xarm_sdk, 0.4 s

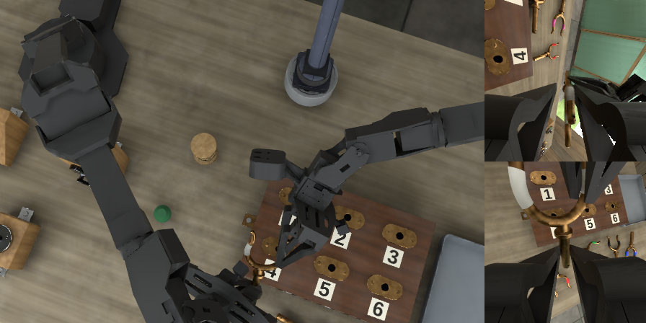R 416 -38 173, -25 40 -88, 33 89 31, 11. L 360 -7 200, 75 -31 -58, 62 1 79, 22. Camera 408 -60 961, -22 -4 -97, -20 98 1
right.set_servo_cartesian([416.4, -38.1, 173.2, 160.3, -21.1, 167.0])
right.set_gripper_position(145)
left.set_servo_cartesian([360.3, -6.9, 200.4, 126.5, 11.5, 75.8])
left.set_gripper_position(280)

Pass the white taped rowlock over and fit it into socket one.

right.set_servo_cartesian([416.9, -38.8, 171.6, 160.6, -21.0, 166.9])
right.set_gripper_position(16)
left.set_servo_cartesian([374.1, -11.6, 193.3, 126.4, 12.3, 75.9])
left.set_gripper_position(65)
